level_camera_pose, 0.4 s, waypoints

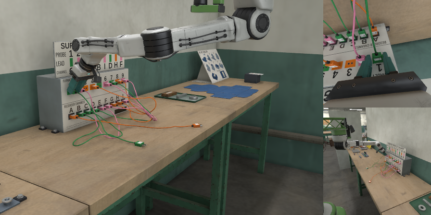R -365 261 1342, -50 81 29, -51 -1 -86, 34. Base. Camera 449, 1 24 97, 100 -2 0
R409565586450581529449499414034 B500500500

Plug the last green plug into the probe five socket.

R419561580454582534440499420034
